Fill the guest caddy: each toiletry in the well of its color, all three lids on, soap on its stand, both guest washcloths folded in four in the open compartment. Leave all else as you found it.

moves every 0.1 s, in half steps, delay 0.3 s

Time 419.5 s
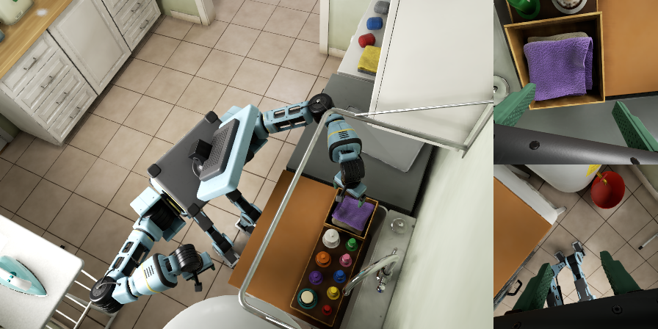C561 R400867333500600500412500452066e328826307 L540865401500600500431500573106e522821476

L499498506500484500500
L502498504500490500500
L500500502
L500500500500498500500
L500500500
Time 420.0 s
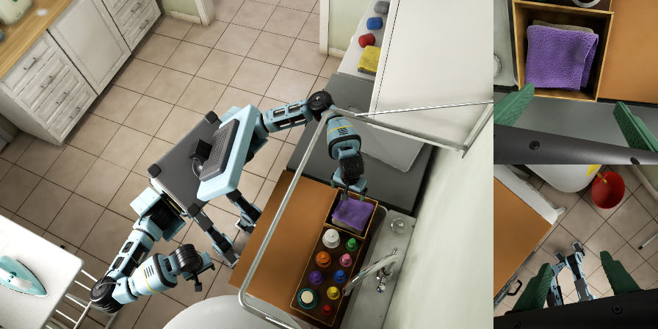C561 R400867333501600500412501452066e328826307 L540864405500600500417500555109e522821479

hold
R500500500500500500504 L500500502
L495498507500496500500
R500500500500500500512 L488496517500492500500
L479492528500486500500
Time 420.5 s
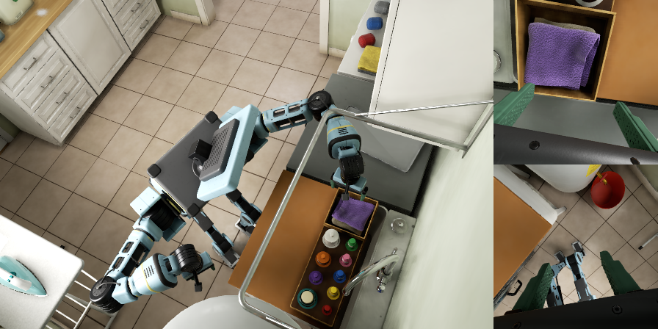C561 R400867333500600500412500452066e328826307 L540864405500600500415500552109e522821479

R500500500500500500512 L474490537500480502500
L466486548500474502500
R500500500500500500513 L459486558500470500500e489498559
L455484563500468500500e487500561
R500500500500500500507 L452484565500466502500e485504563
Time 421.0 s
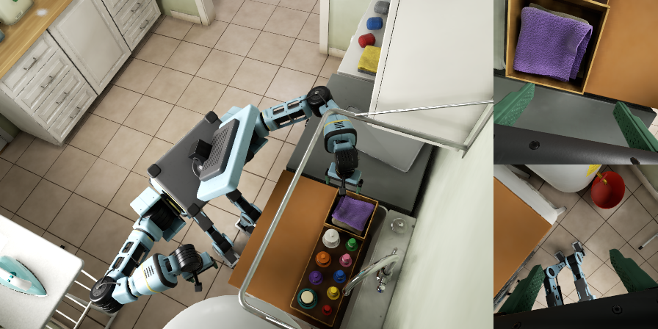C561 R400867333501600500412501452090e328827307 L535862412500600500409500541109e522821485

R500500500 L452488567500464502500
L450492569502466500500
L447494573502466502500e483530562
L445496574500466502500e481538560
L445500572500466502500e480540556
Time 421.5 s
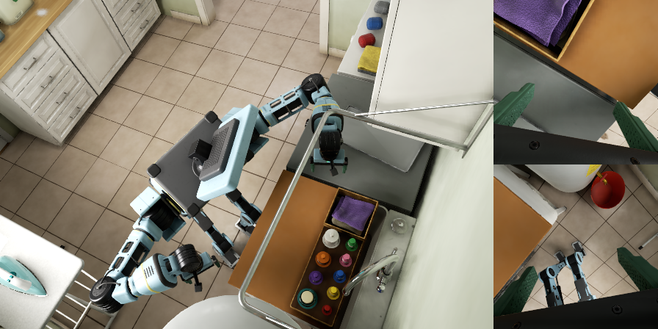C561 R400867333501600500412501452110e328826307 L524859428500600499401500513109e518822503

L450500567502468500500e480536550
L457500558502474502500e481532540
L467500547502478502500e482524536
L476500534500484502500
L483498522500490500500
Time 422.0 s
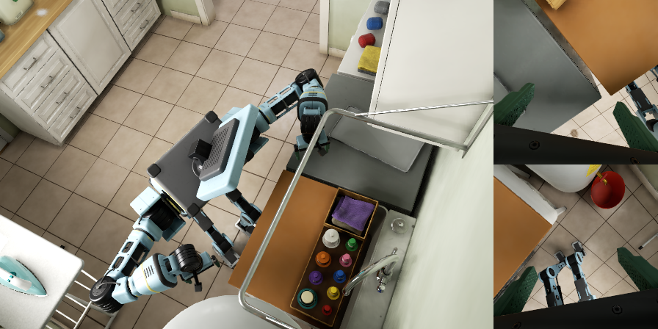C561 R400867333501600500412501452110e328826307 L508858449500600500402500479109e512832519

L491500511
hold
hold
hold
hold
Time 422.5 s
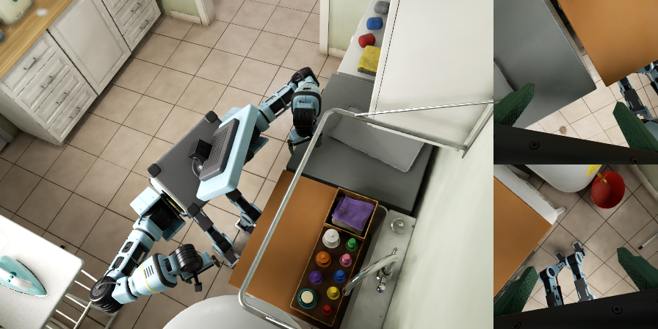C561 R399867333501600500412501452110e328826307 L503858455500600500405500468109e508836525

hold
R500500502
hold
hold
hold
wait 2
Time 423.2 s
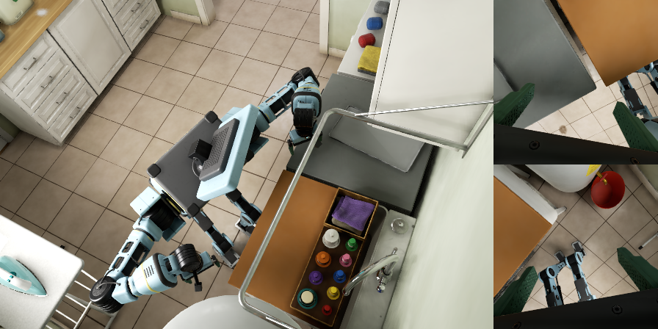C561 R399867333500600500412501452110e328826307 L503858455500600500405500469109e509836525

hold
hold
hold
hold
hold
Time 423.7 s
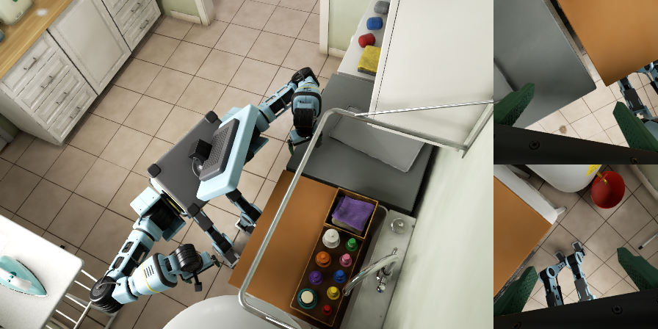C561 R399867333501600500412501452110e328826307 L503858455500600500405500469109e509836525

done
